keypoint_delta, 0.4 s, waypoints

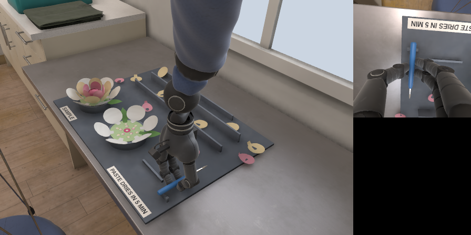R 19 583 511, -1 100 0, -62 0 79, 9, tips 0 -17 176, 15 15 179, -15 14 179. Base. Camera 634, 2 60 80, 100 -3 0

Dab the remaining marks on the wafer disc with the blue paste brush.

R500513499495499507506499493t500505499i500496499m500495499 B500500500
